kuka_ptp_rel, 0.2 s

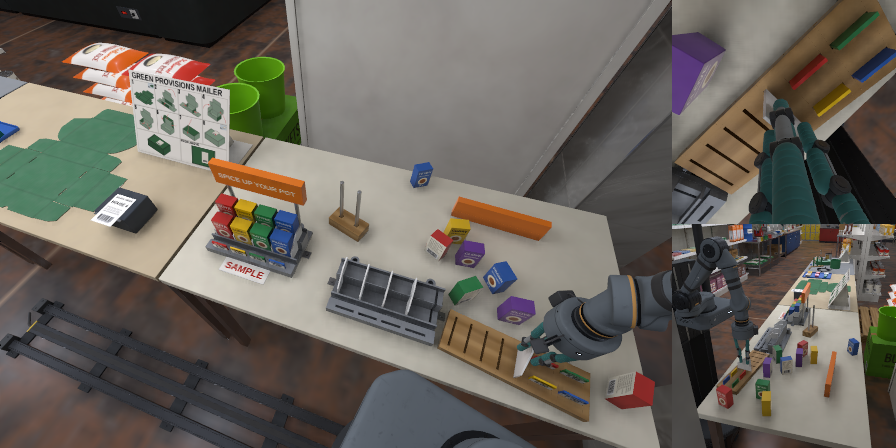R joints 66 -78 31 134 -5 16 5, 389 -88 84, 0 0 -100, 7 -100 0, 28. Torso joints 793. Base. Camera 3 207 817, 50 31 -81, 52 -85 0

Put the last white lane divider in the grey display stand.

PTP_REL {A1 -0.08, A2 0.04, A3 0.50, A4 -0.12, A5 0.08, A6 -0.41, A7 0.17}
GRIP(6.9)
